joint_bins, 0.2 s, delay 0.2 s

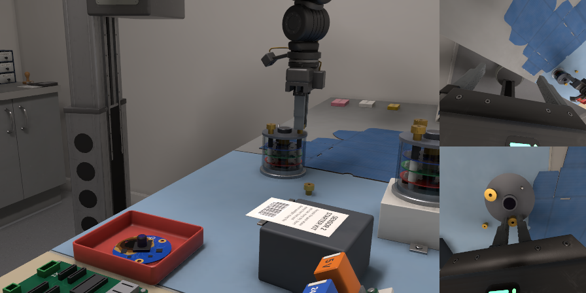R joints 81 43 -101 90 -73 -7 149, 524 -345 938, 0 0 -100, 22 98 0, 18. L joints 121 -4 -127 57 -76 47 146, 626 91 1248, 0 0 -100, 0 -100 0, 110. Torso joints 864. Base. Camera 515 -1281 1130, -17 95 -26, 98 18 1

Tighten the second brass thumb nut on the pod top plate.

130 128 127 129 128 129 111 76 128 128 128 129 128 128 128 255 128 128 128 128
